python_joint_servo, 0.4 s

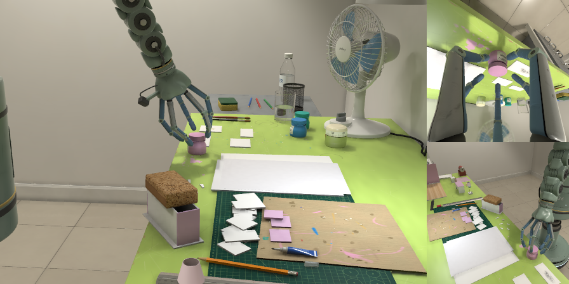R joints 13 17 0 26 11 0 -47, 612 -133 57, 44 -10 -89, 83 41 37, 71, tips 0 -42 191, 40 -13 191, 25 34 192, -24 33 191, -40 -13 191. Torso joints 113. Camera -274 -1178 455, 64 71 -29, 74 -67 2
arm.servo_j([0.224, 0.293, 0.003, 0.447, 0.193, 0.001, -0.824])
arm.gripper.move(0.071)
arm.move_thumb(0.000, -0.042, 0.191)
arm.move_index(0.040, -0.013, 0.191)
arm.move_middle(0.025, 0.034, 0.192)
arm.move_ring(-0.024, 0.033, 0.191)
arm.move_little(-0.040, -0.013, 0.191)
torso.move(0.113)

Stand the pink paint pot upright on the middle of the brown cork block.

arm.servo_j([0.221, 0.302, 0.009, 0.445, 0.187, -0.007, -0.828])
arm.move_index(0.041, -0.013, 0.191)
arm.move_ring(-0.025, 0.033, 0.191)
